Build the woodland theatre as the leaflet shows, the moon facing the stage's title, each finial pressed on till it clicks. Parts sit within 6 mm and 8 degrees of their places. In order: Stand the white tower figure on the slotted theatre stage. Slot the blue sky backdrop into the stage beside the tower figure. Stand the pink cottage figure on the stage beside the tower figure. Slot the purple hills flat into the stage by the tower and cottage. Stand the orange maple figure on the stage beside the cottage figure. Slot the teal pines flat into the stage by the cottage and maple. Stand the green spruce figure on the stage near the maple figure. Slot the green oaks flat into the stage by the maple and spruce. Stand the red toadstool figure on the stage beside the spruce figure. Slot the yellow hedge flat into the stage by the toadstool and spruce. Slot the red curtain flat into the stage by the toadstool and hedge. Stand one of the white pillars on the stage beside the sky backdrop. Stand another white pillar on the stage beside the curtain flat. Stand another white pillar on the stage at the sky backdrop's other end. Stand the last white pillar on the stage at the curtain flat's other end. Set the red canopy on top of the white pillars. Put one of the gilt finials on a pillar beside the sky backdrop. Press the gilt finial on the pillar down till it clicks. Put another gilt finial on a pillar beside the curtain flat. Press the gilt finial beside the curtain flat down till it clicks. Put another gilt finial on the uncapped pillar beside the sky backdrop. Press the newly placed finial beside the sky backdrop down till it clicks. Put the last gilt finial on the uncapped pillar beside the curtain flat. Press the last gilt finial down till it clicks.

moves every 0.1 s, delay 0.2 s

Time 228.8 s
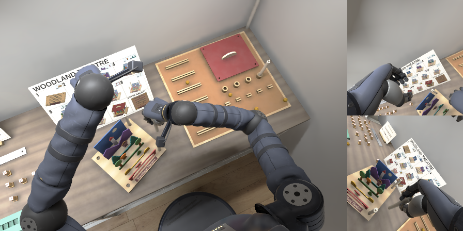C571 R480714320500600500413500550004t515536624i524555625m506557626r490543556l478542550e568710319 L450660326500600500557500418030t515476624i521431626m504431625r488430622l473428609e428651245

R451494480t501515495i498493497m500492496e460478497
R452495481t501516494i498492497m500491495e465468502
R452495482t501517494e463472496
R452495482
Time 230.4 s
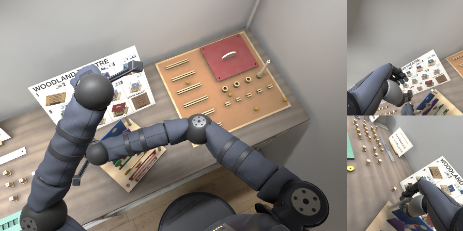C571 R420735297500600500413500550004t515537624i524555625m506557625r490543556l478542550e519684305 L450660326500600500557500418030t515476624i521431626m504431625r488430622l473428609e428651245

Rt501512496i499494498
hold
hold
hold
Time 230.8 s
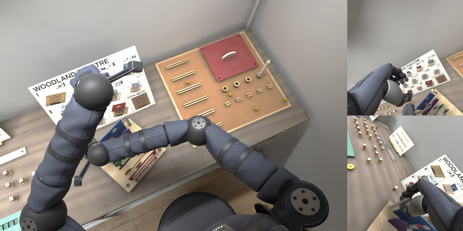C571 R420738297500600500413500550004t515536625i524555626m506557626r490543556l478542550e519686305 L450660326500600500557500418030t515476624i521431626m504431625r488430622l473428609e428651245

R500500500
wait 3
R500501499501500501500
R501502499
R501502500501500501500
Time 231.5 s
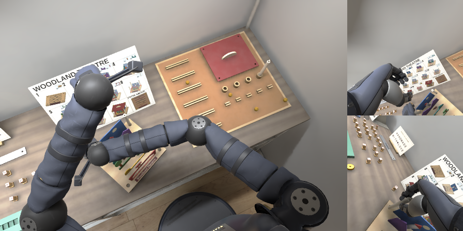C571 R419738297500600500413500550004t515537624i524555626m506557626r490543556l478542550e519686305 L450660326500600500557500418030t515476624i521431626m504431625r488430622l473428609e428651245

R500502500
R500502501
R500502501
R500502501
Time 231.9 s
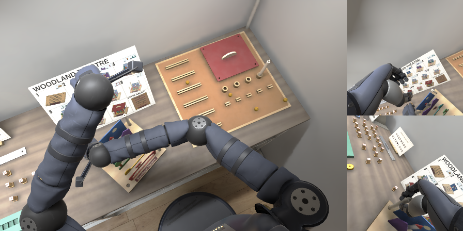C571 R420738297499600502413498550004t515537624i524555626m506557626r490543556l478542550e520687305 L450660326500600500557500418030t515476624i521431626m504431625r488430622l473428609e428651245

hold
R500501500
R500502500
R500503500
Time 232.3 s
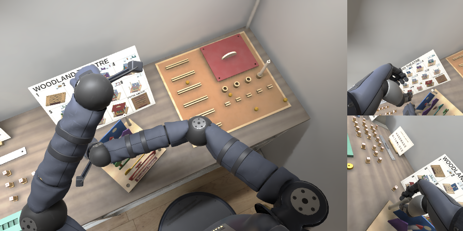C571 R419739297499600502413498550004t515537624i524555626m506557626r490543556l478542550e520687305 L450660326500600500557500418030t515476624i521431626m504431625r488430622l473428609e428651245

R501503500
R501503499
hold
hold
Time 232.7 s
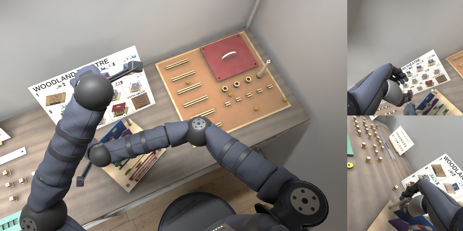C571 R420741297499600501413498550004t515537624i524555626m506557626r490543556l478542550e520688305 L450660326500600500557500418030t515476624i521431626m504431625r488430622l473428609e428651245

hold
hold
hold
hold
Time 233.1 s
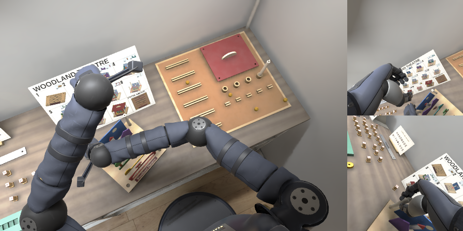C571 R420741297499600502413498550004t515537624i524555626m506557626r490543556l478542550e520688305 L450660326500600500557500418030t515476624i521431626m504431625r488430622l473428609e428651245

R500501500
R500502500
R500502500
R500501500t500509497i499495498m500494497
R500501500t500503499i500498499m500498499
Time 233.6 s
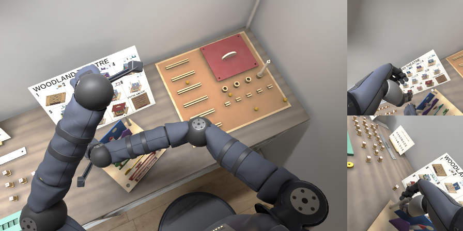C571 R420742297499600502413498550004t515537624i524555626m506557626r490543556l478542550e520688304 L450660326500600500557500418030t515476624i521431626m504431625r488430622l473428609e428651245

Rt500499500i500501500m500501500
Rt500498500i500503500m500502500
Rt500497500i500504500m500504500
Rt500496500i500504500m500504500
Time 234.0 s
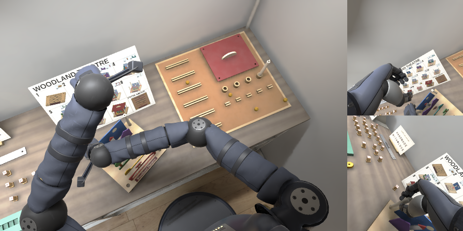C571 R419742297499600502413498550008t515535625i524557626m506558626r490543556l478542550e520688304 L450660326500600500557500418030t515476624i521431626m504431625r488430622l473428609e428651245

Rt500492500i500509500m500509500r500498504l500498504
Rt500494500m500506500l500499503
Rr500498507l501498506
Rl500499503
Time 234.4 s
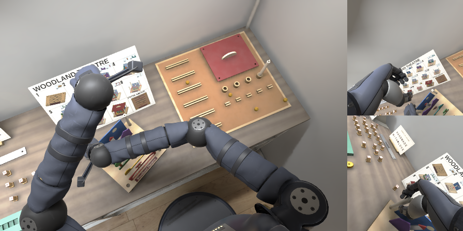C571 R419742297499600502413498550022t515528625i524565625m506566626r490542559l478540553e520688304 L450660326500600500557500418030t515476624i521431626m504431625r488430622l473428609e428651245

Rr500500503l501498503
Ri499500500r500500502l501499503
Rr500500502
hold
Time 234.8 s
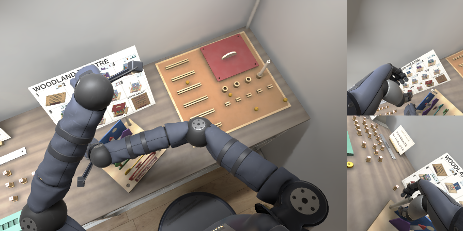C571 R419742297499600502413498550025t515527625i524567625m506567626r490541563l479539557e520688304 L450660326500600500557500418030t515476624i521431626m504431625r488430622l473428609e428651245

Rr500500502
Rl500501501
Rr500499501e502510497
Re503522492
Re503527488
Re502526486
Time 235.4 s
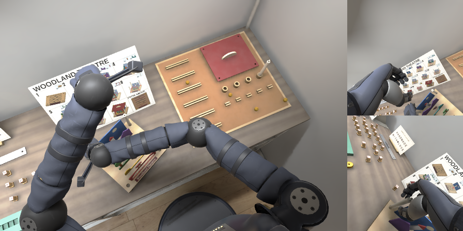C571 R419742297499600502413498550025t515527625i523567625m506567626r490541566l479539559e520690304 L450660326500600500557500418030t515476624i521431626m504431625r488430622l473428609e428651245

Re501524485
Re501523483
Re500521481
Re500517483
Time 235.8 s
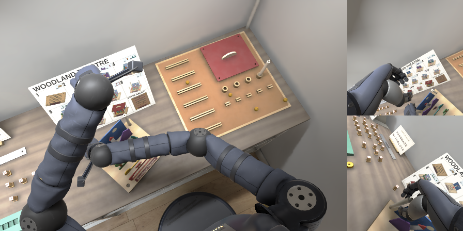C571 R419742297499600501413498550025t515527625i523567625m506567626r490540566l479539560e521701298 L450660326500600500557500418030t515476624i521431626m504431625r488430622l473428609e428651245

hold
hold
hold
hold
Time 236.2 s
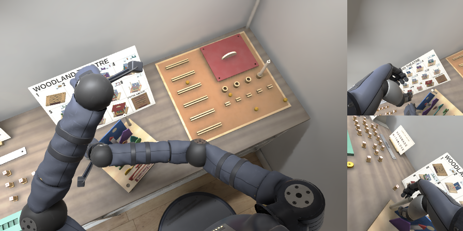C571 R420742297499600501413498550025t515527625i523567625m506567626r490540566l479539560e521708292 L450660326500600500557500418030t515476624i521431626m504431625r488430622l473428609e428651245

R500493500e500494505
R500486500e499488510
R500477500e499480515
R501469500t500501500i500499500m500499500e498474518
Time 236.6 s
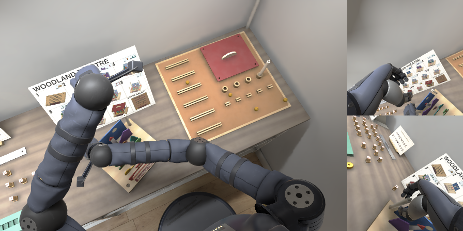C571 R419739297499600502413498550025t515527625i523567625m506567626r490540566l479539560e521705294 L450660326500600500557500418030t515476624i521431626m504431625r488430622l473428609e428651245

R501463500e499468520
R505464503e501467521
R520476511e516474530
R538491520499501500500e532486537
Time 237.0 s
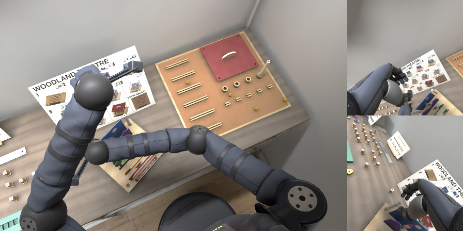C571 R420726297498600502413498550023t515527625i523566625m506566626r490540566l479539560e520696300 L450660326500600500557500418030t515476624i521431626m504431625r488430622l473428609e428651245

R547499525499502500500e541500534
R548501526499502500500e543506528
R546502525499502500500e545507524
R545502524500502499500e544511518
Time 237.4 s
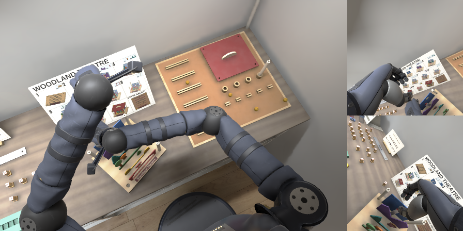C571 R438722307498600501414498552023t515528625i523566625m506566626r490540566l479539560e536690317 L450660326500600500557500418030t515476624i521431626m504431625r488430622l473428609e428651245

R546503524500502499500
R546502525500502499500
R546501526500502499500
R546502525
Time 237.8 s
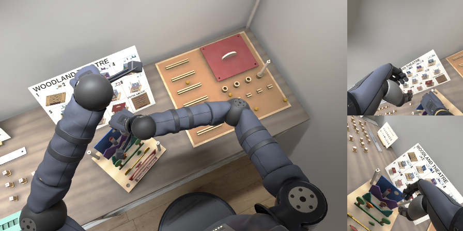C571 R456723317498600501416498554023t515528625i523566625m506566626r490540566l479539560e551694323 L450660326500600500557500418030t515476624i521431626m504431625r488430622l473428609e428651245

R546502525499502500500
R545501524
R545501524500502499500
R546502524500502499500e548491499
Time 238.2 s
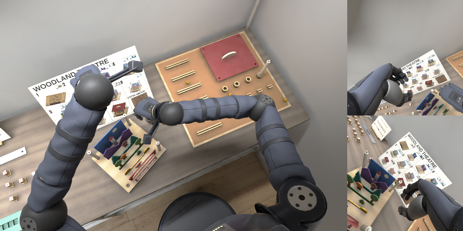C571 R476724328498600501418498557023t515528625i523566625m506566626r490540566l479539560e572695327 L450660326500600500557500418030t515476624i521431626m504431625r488430622l473428609e428651245

R545501525500502500500
R545501525500502500500
R546502524
R546501524499502499500
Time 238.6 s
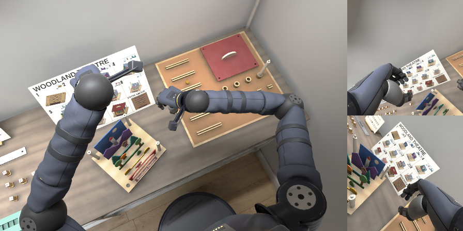C571 R496724339499600501419498559023t515528625i523566625m506566626r490540566l479539560e594692327 L450660326500600500557500418030t515476624i521431626m504431625r488430622l473428609e428650245

R545501525
R545502525500502500500
R546502525500502500500
R546501524500502500500
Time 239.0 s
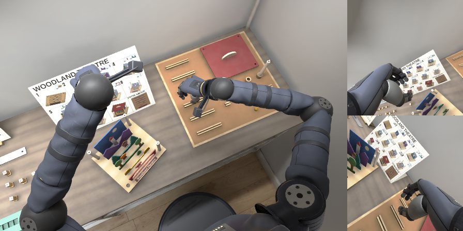C571 R516725350499600501421499561023t515528625i523566625m506566626r490540566l479539560e613687322 L450660326500600500557500418030t515476624i521431626m504431625r488430622l473428609e428650245

R545501524500502500500
R545501525500502500500
R545502525500502500500
R546502525500502499500
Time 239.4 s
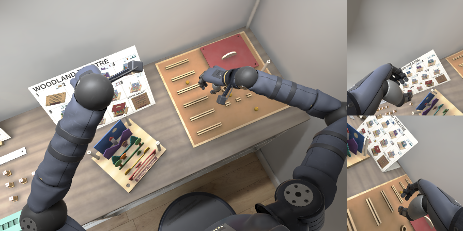C571 R537725361499600501423499563023t515528625i523566625m506566626r490540566l479539560e628680314 L450660326500600500557500418030t515476624i521431626m504431625r488430622l473428609e428650245

R546501524500502499500
R545501524500502500500
R545501524500502500500
R545501525500502500500
